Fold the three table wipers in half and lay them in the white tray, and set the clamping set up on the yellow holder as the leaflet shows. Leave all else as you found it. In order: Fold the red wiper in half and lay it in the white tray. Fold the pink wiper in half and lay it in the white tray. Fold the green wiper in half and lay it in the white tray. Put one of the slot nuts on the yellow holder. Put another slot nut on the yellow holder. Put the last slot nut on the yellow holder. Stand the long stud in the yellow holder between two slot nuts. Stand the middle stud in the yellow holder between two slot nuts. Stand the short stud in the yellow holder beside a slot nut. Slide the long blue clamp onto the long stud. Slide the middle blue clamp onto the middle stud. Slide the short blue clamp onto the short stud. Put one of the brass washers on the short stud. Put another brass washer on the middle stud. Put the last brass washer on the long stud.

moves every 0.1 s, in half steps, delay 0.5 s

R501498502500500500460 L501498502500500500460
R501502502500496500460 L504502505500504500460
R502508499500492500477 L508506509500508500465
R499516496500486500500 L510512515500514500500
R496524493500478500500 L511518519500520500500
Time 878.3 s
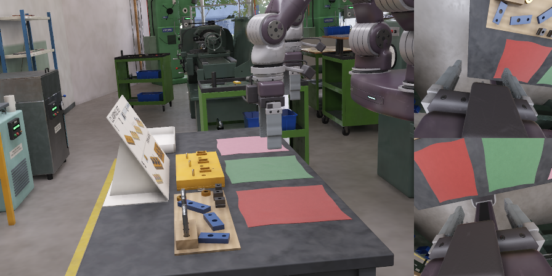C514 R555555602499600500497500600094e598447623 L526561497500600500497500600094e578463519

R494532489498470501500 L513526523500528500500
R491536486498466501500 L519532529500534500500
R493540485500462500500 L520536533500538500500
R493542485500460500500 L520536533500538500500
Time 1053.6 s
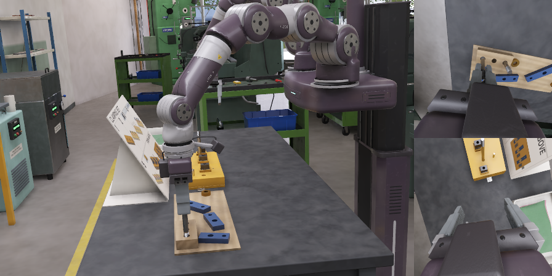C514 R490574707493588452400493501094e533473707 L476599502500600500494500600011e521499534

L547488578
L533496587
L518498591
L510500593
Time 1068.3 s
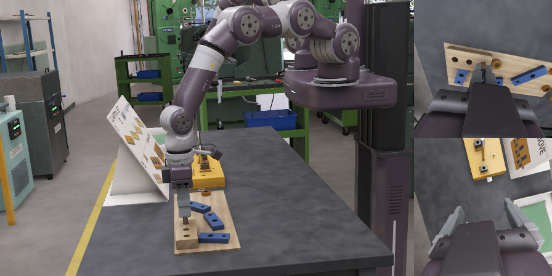C514 R490574707493588452400493501094e533473707 L475609520500600500494500600011e516500541

L503442503
L505432522
L509432545
L512452568
L513476585
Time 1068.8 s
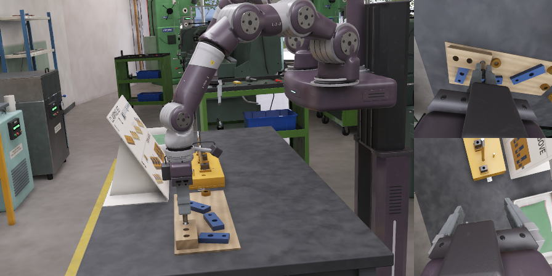C514 R490574707493588452400493501094e533473707 L475607520500600500494500600011e517498542

L514492592
L512498594
L514500592
L515500594
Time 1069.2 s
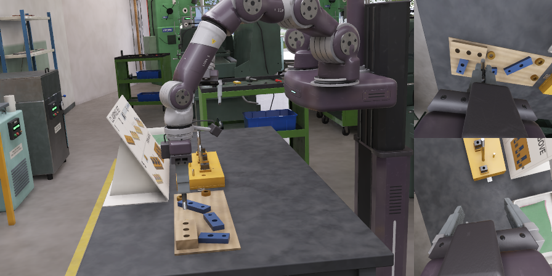C514 R490574707493588452400493501094e533473707 L476594524500600500494500600011e519486546

L515500594
L512500594
L514502592
L515502594
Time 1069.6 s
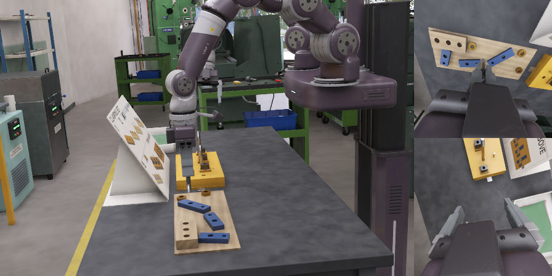C514 R490574707493588452400493501094e533473707 L478591543500600500494500600011e520479556

L514502592501500502500
L514502592
L514502592
L515502594
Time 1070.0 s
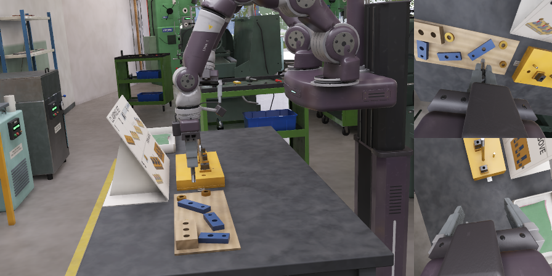C514 R490574707493588452400493501094e533473707 L480591562500600500494500600011e519476568

L514504592
L513510588
L511524569
L507536546
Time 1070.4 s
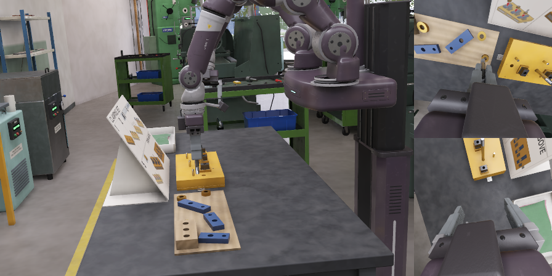C514 R490574707493588452400493501094e533473707 L483592582499600500493500600011e520475581

L505538522
L502530506
L502516499
L503506497
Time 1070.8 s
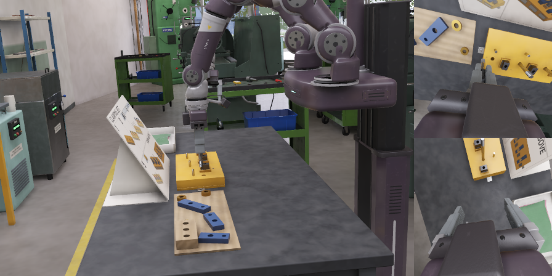C514 R490574707493588452400493501094e533473707 L485593602500600500493500600011e521476593

hold
hold
hold
hold
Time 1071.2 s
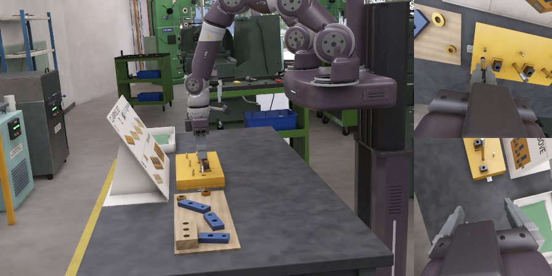C514 R490575707493588452400493501094e533473707 L486600608500600500494500600011e518482598

L503498497
hold
L504498499
hold
L503502497
L503506497
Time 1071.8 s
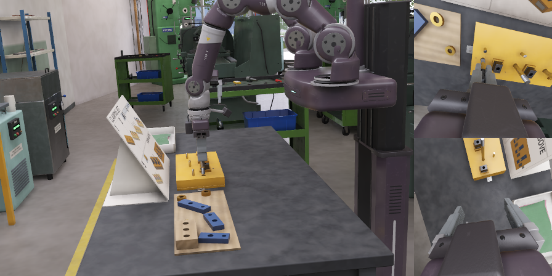C514 R490574707493587452400493501094e533473707 L486601608500600500494500600011e518483598

L502506499
L502506499
L502506499
L503506497
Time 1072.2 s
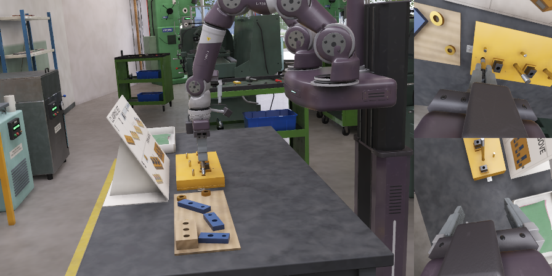C514 R490574707493587452400493501094e533473707 L486601608500600500494500600011e518483598

L503508497
L503510497
L502510499
L502508499
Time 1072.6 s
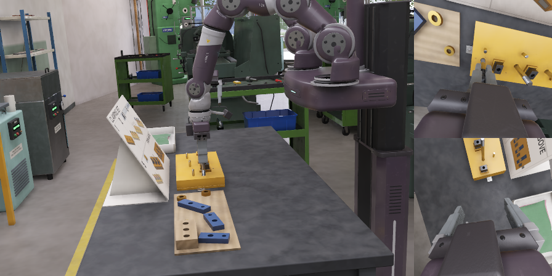C514 R490574707493587452400493501094e533473707 L486603608499600500494500600011e518484598

L502508499
L502508499
L502510499
L502508499
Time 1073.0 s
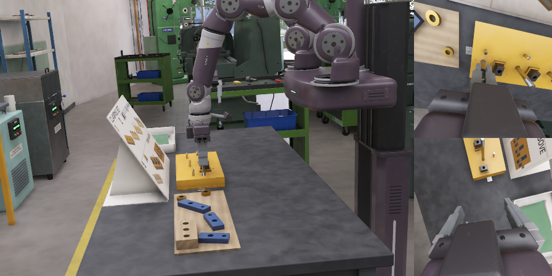C514 R490574707493587452400493501094e533473707 L486605608499600500494500600011e517486598

L503508497
L503508497
L502498499
hold
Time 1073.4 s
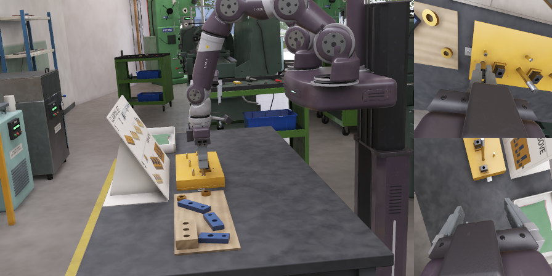C514 R490574707493587452400493501094e533473707 L486608608500600500494500600011e516488598

hold
L503498497
hold
hold
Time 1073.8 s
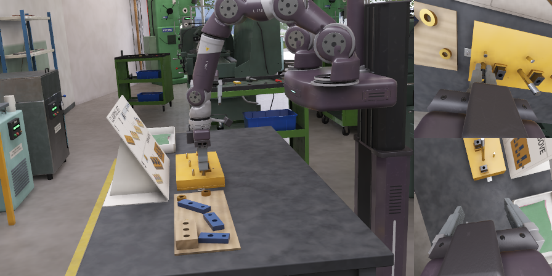C514 R490574707493587452400493501094e533473707 L486609608499600500494500600011e516489599

L502498499500500500513
hold
hold
hold
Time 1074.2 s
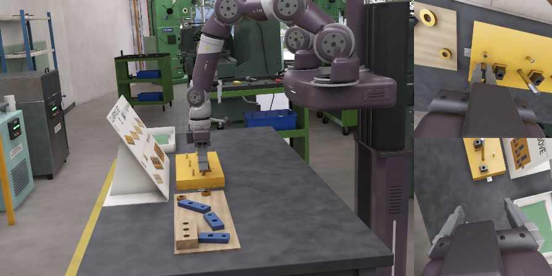C514 R490574707493587452400493501094e533473707 L486609608499600500494500600011e516489599

hold
hold
hold
hold
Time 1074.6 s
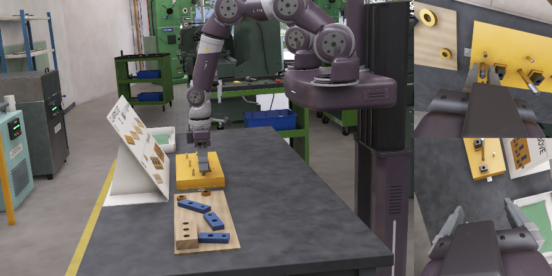C514 R490574707493587452400493501094e533473707 L486609608500600500494500600024e516489599

L502498496
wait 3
L503496497
L503490497
L502484499
L502478499
L502472499
L502468499
L500468497
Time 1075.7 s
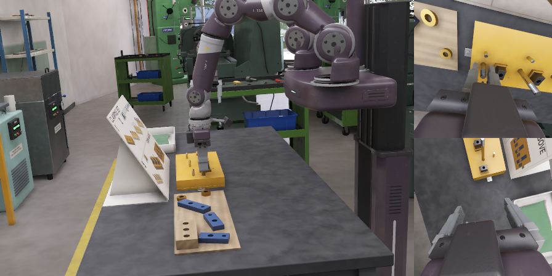C514 R490574707493587452400493501094e533473707 L486609608500600500494500600024e516489598

L502468496
L502470490500498500500
L502472483500494500500
L501478476500482500500
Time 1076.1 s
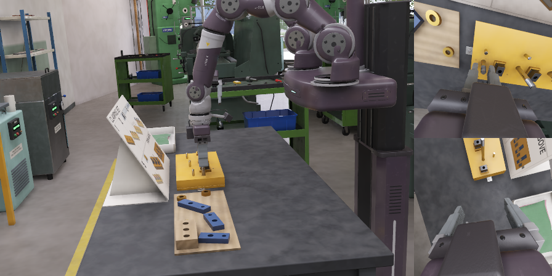C514 R490574707493587452400493501094e533473707 L486604608499600500494500600024e517485598

L501482473500470500500
L501490470499462498500
L500492469500460500520
L499496467500462500500
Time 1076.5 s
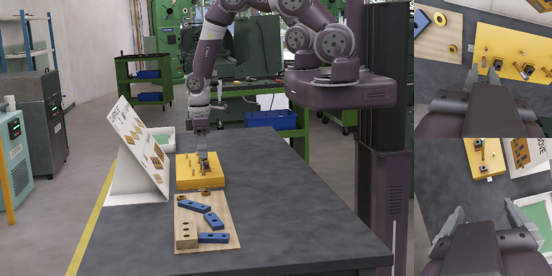C514 R490574707493587452400493501094e533473707 L486598607499600500493500600024e520480597

L500498466500462500500
L500500466500462500500
L499500467500462500500
L500502466500462500500
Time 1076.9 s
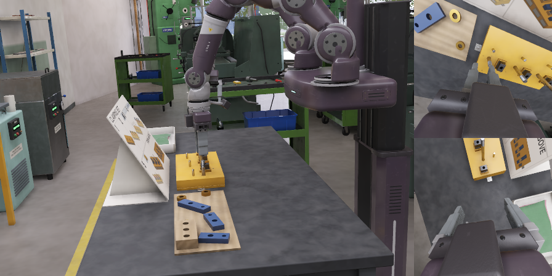C514 R490574707493587452400493501094e533473707 L486594602500600500474500597024e520477593

L502502467500460500500
L502502467500460500500
L500502469500462500500
L499504467500462500500
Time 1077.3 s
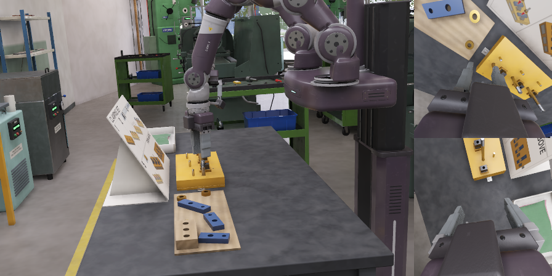C514 R490574707493587452400493501094e533473707 L486594595500600500448499585044e520476589

L500504466500462500500
L502502467498462501500
L502502467498462501500
L500502469500462500500
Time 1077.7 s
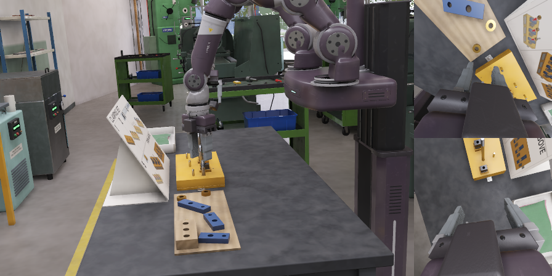C514 R490574707493587452400493501094e533473707 L485595588500600501425499567044e519476584

L499504467500462500500
L499502467500462500500
L499502467500462500500
L500502469500462500500
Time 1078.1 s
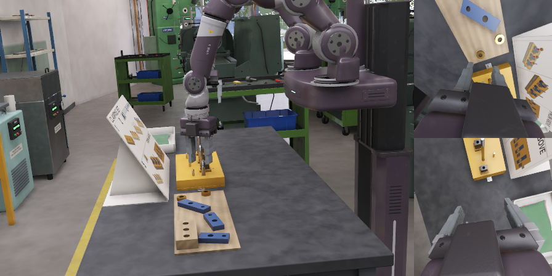C514 R490574707493587452400493501094e533473707 L485596582500600500410499543044e519477580

L502502467499462498500
L502502467497462500500
L499504467498462501500
L500504469500462500500
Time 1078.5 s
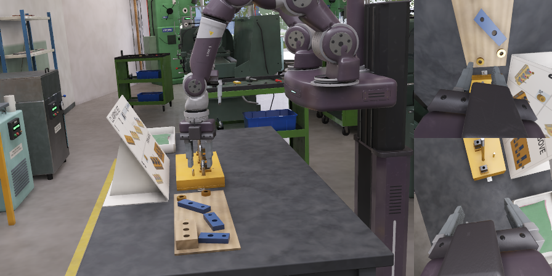C514 R490574707493587452400493501094e533473707 L485597575500600501401500516044e518478576

L500504469500462500500
L500506469500462500500
L500508469498462501500
L500510469498462501500
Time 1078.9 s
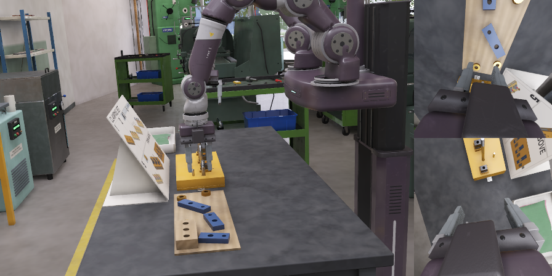C514 R490574707493587452400493501094e533473707 L485597568500600500401500488044e518479571

L500510472500462500500
L500514474500462500500
L501520476500464500500
L500524482498474501500
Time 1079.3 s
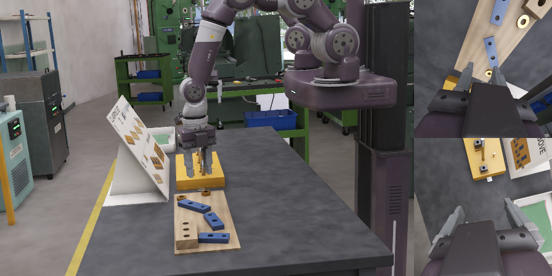C514 R490574707493588452400493501094e533473707 L484599562500600500408500460044e518481567

L501526489498486501500
L503528495500494500500
L503530497
L502526499
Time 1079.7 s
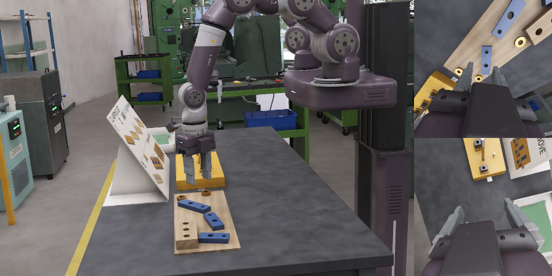C514 R490574707493588452400493501094e533473707 L484602556500600501423501436044e517483563

L501520502
L503514500
L503510500
hold
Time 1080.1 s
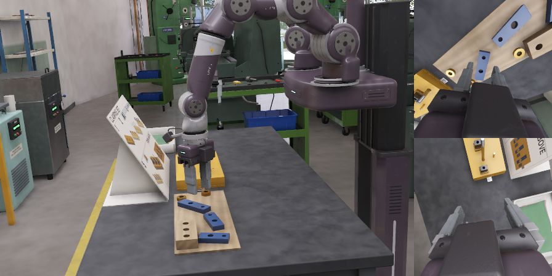C514 R490574707493588452400493501094e533473707 L484607553500600500432501426044e515489561

hold
hold
hold
hold
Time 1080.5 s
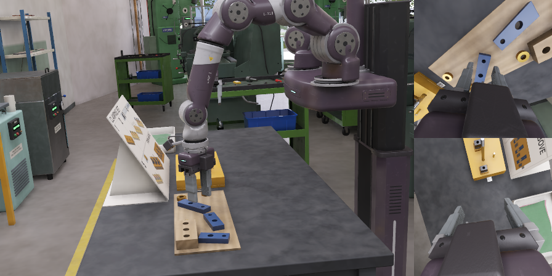C514 R490574707493588452400493501094e533473707 L484612553501600500432501426044e514493560

L502504499
L502510499498502501500
L502516499
L502520499
L502522499
L503522500
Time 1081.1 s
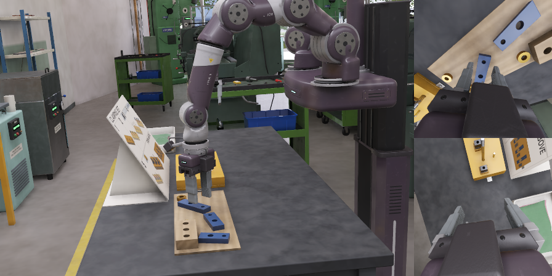C514 R490574707493588452400493501094e533473707 L484613553500600500432500426044e514493560

L502516499
L502512499
hold
hold
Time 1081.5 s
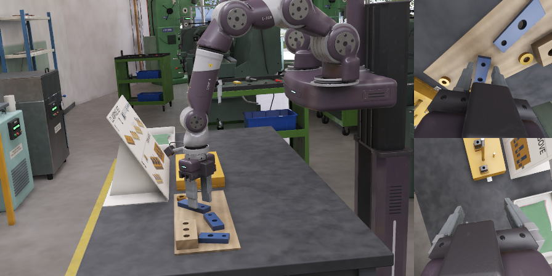C514 R490574707493588452400493501094e533473707 L484617553500600500432500427044e513496560

L503498500500500500492
hold
hold
L502498499501500502492
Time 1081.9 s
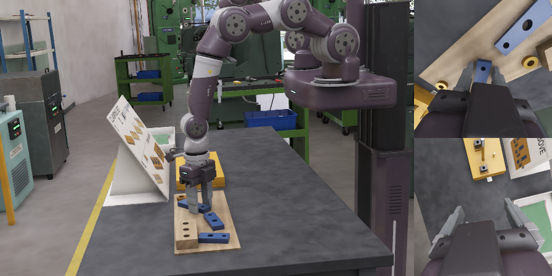C514 R490574707493588452400493501094e533473707 L484621553500600500432500427044e512500560

hold
L502498499500500500492
hold
hold
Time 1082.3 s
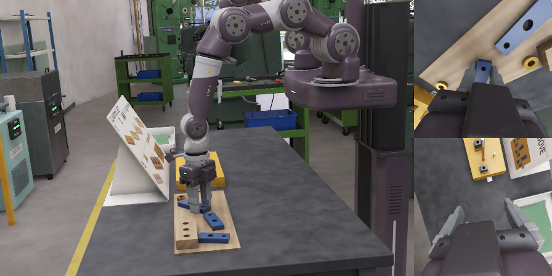C514 R490574707493588452400493501094e533473707 L484621553500600500432500427036e512500560

hold
hold
hold
hold
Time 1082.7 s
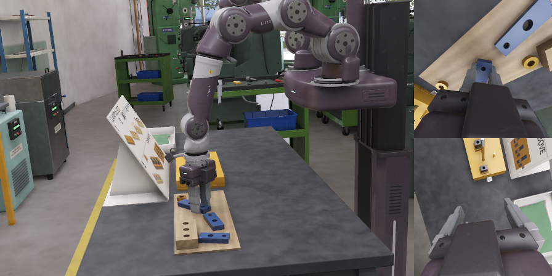C514 R490574707493588452400493501094e533473707 L484621553500600500432500427030e512500560

hold
L502492499
L502486499
L500476500
L503468500
L503460500
L503454500
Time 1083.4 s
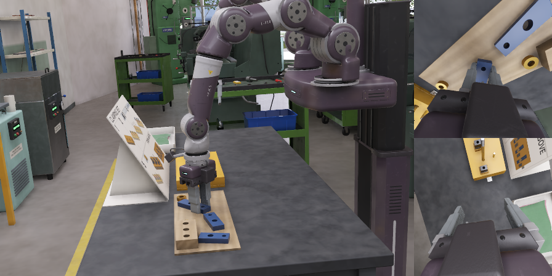C514 R490574707493588452400493501094e533473707 L484621553500600500432500427030e512500560

L501452502500504500500
L501452502500510500500
L500454503500522500500
L501456507500534500500
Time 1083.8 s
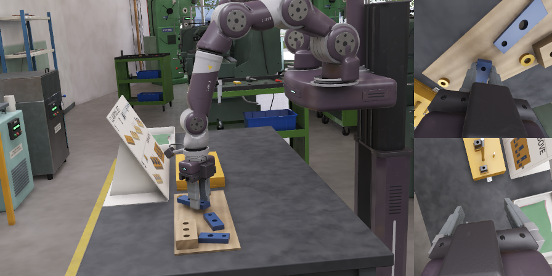C514 R490574707493588452400493501094e533473707 L484617553500600500432500427030e513496560

L500458516500538500500
L499460524502538499500
L497464528503538500500
L497470534501538502500
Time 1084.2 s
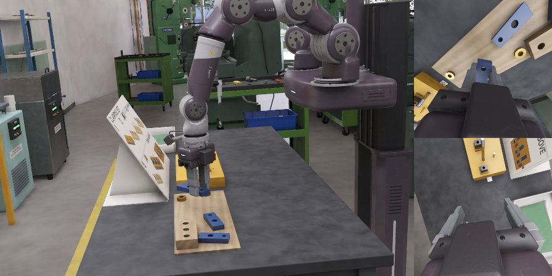C514 R490574707493588452400493501094e533473707 L484607553500600499429499429030e515488561

L497476537500538500500
L496480539500538500500
L496484542503538500500
L496488542503538500500
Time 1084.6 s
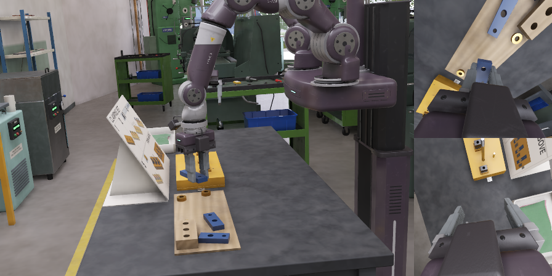C514 R490574707493588452400493501094e533473707 L483599556500600499413500450030e518481564

L496488542500538500500
L496488542500538500500
L496488542503538500500
L496490542503538500500
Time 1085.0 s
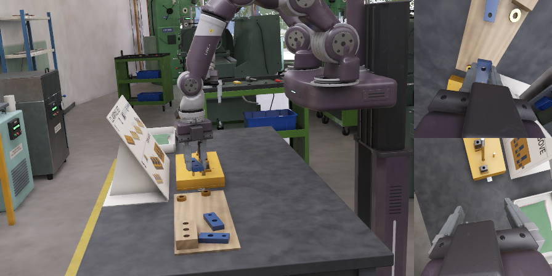C514 R490574707493588452400493501094e533473707 L482594564500600499403500477030e519477569

L496490542500538500500
L496490542500538500500
L498488541503538500500
L498488541503538500500
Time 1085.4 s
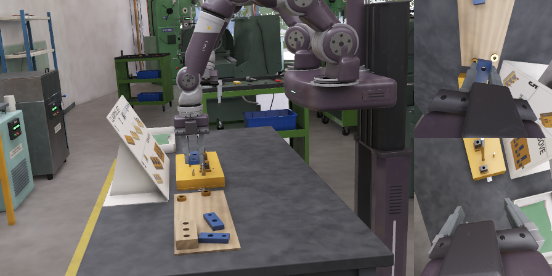C514 R490574707493588452400493501094e533473707 L481592573500600499400500505030e519476575

L496488542500538500500
L496490542500538500500
L496490542502538499500
L496490542503538500500
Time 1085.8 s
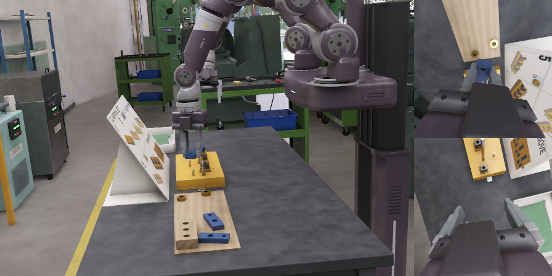C514 R490574707493588452400493501094e533473707 L479590583500600499406500533030e519475581

L496488542501538502500
L498488541500538500500
L498488541502540499500
L496490542502540499500
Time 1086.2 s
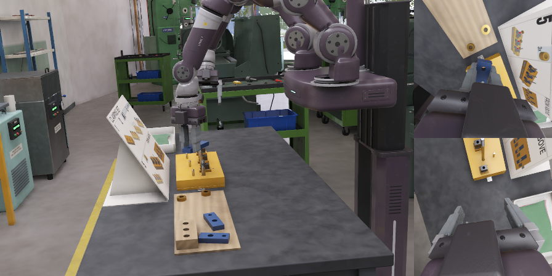C514 R490574707493588452400493501094e533473707 L478588592500600499419500558030e520475587

L497492544502538499500
L499492543501538502500
L498492541501538502500
L498492541500538500500
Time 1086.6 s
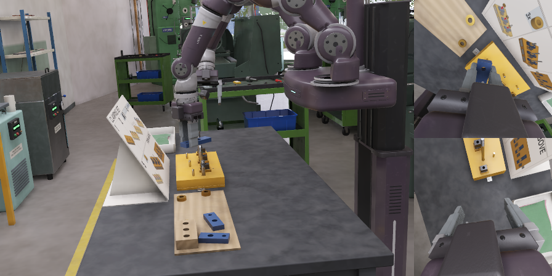C514 R490574707493588452400493501094e533473707 L477587601500600499438500579030e520475592

L499492543502536499500
L499492543502532499500
L499494543501520502500
L500496541
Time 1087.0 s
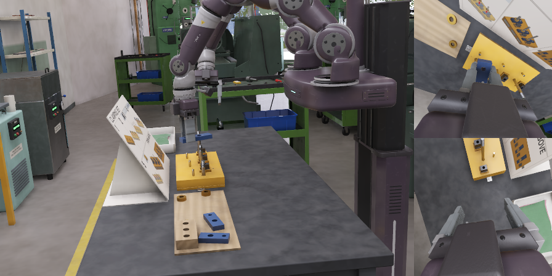C514 R490575707493588452400493501094e533473707 L476586611500600500464500593030e521476597

L502496543
L502496543502500499500
L500496541
L499496543
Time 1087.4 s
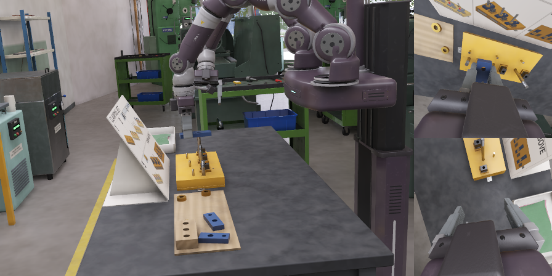C514 R490574707493588452400493501094e533473707 L475584620500600500489500599030e521478602

L500498541
L502496543
L502496543
L502496543
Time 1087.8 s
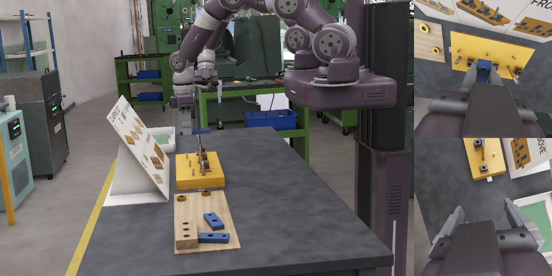C514 R490574707493588452400493501094e533473707 L475584630500600500493500600030e521480607

L500498541
L500498544
L502500543
L500500541
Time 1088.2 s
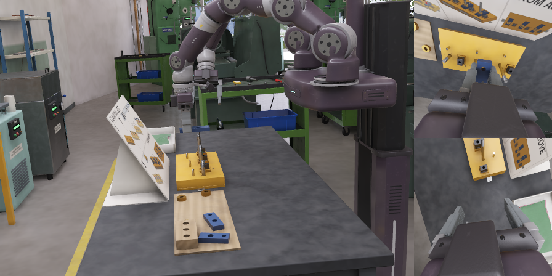C514 R490575707493588452400493501094e533473707 L474584639500600500493500600030e521483612

L501504533
L500506526
L501508514
L503508503
